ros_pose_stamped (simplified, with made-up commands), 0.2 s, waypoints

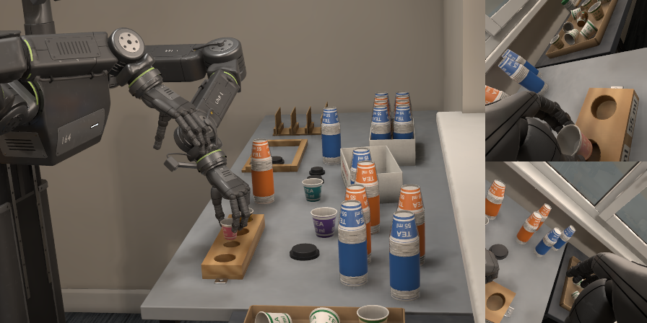R 471 -205 274, 0 0 -100, 100 0 0, 81, tips 13 -10 103, 18 89 104, 3 90 105, -11 90 102, -24 88 86. L 501 -80 75, 0 0 -100, -91 41 0, 29, tips 12 -18 105, 20 -59 106, 5 -59 105, -8 -34 54, -18 -33 49. Base. Camera 1116 -1492 653, -36 89 -28, 93 36 -7
right_pose: {position: {x: 0.4711, y: -0.2045, z: 0.2743}, orientation: {x: -0.708, y: -0.707, z: -0.001, w: 0.001}}
right_gripper: {position: 0.0806}
right_thumb: {thumb_x: 0.0126, thumb_y: -0.0104, thumb_z: 0.1033}
right_index: {index_x: 0.0177, index_y: 0.0890, index_z: 0.1043}
right_middle: {middle_x: 0.0033, middle_y: 0.0896, middle_z: 0.1053}
right_ring: {ring_x: -0.0105, ring_y: 0.0899, ring_z: 0.1022}
right_little: {little_x: -0.0237, little_y: 0.0878, little_z: 0.0858}
left_pose: {position: {x: 0.5007, y: -0.0802, z: 0.0754}, orientation: {x: -0.542, y: 0.841, z: 0.002, w: 0.001}}
left_gripper: {position: 0.0286}
left_thumb: {thumb_x: 0.0124, thumb_y: -0.0178, thumb_z: 0.1047}
left_index: {index_x: 0.0202, index_y: -0.0590, index_z: 0.1056}
left_middle: {middle_x: 0.0051, middle_y: -0.0590, middle_z: 0.1054}
left_ring: {ring_x: -0.0084, ring_y: -0.0338, ring_z: 0.0543}
left_little: {little_x: -0.0179, little_y: -0.0329, little_z: 0.0490}
base: {forward: 0.0000, left: 0.0000, turn_left: 0.000}

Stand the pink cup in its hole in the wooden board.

right_pose: {position: {x: 0.4712, y: -0.2046, z: 0.2743}, orientation: {x: -0.708, y: -0.707, z: -0.001, w: 0.001}}
left_pose: {position: {x: 0.5007, y: -0.0772, z: 0.0647}, orientation: {x: -0.542, y: 0.841, z: -0.001, w: -0.002}}
left_gripper: {position: 0.0265}
left_thumb: {thumb_x: 0.0127, thumb_y: -0.0197, thumb_z: 0.1044}
left_index: {index_x: 0.0200, index_y: -0.0577, index_z: 0.1052}
left_middle: {middle_x: 0.0051, middle_y: -0.0585, middle_z: 0.1053}
left_ring: {ring_x: -0.0084, ring_y: -0.0338, ring_z: 0.0544}
left_little: {little_x: -0.0172, little_y: -0.0330, little_z: 0.0484}
